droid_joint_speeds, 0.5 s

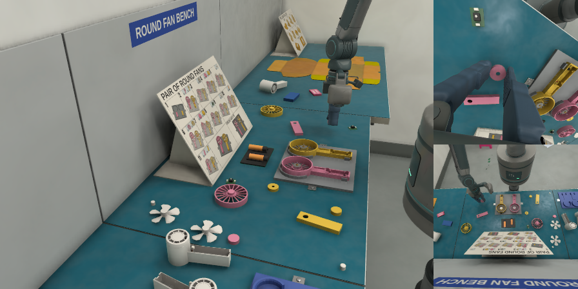R joints 34 48 113 11 24 -61, 428 -248 54, -3 11 -99, -27 95 12, 29. Torso joints 256. Base. Camera 203 977 594, 43 -77 -46, -88 -47 -3

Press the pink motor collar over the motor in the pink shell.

[-0.44, -0.22, 0.28, 0.12, -0.06, 0.19, 0.79, 0.000, 0.000, 0.000, 0.000]
